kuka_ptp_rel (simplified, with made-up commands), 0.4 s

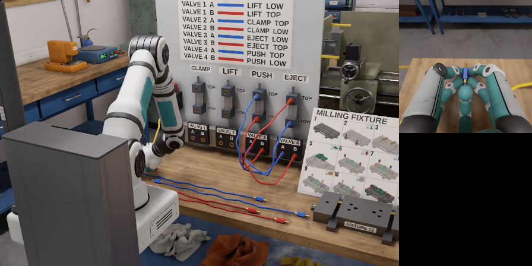R joints -16 50 104 81 49 -1, 549 332 15, -2 77 -64, 60 -51 -62, 22, tips 0 -24 147, 23 -7 147, 8 10 147, 12 -17 93, -12 -5 147. Torso joints 716. Base. Camera -719 -664 799, 81 45 -38, 47 -88 -3

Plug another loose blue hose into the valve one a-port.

GRIP(6.1)
SET_middle({middle_x -4.0, middle_y -4.6, middle_z -5.9})
SET_little({little_x 4.1, little_y 1.9, little_z -5.3})
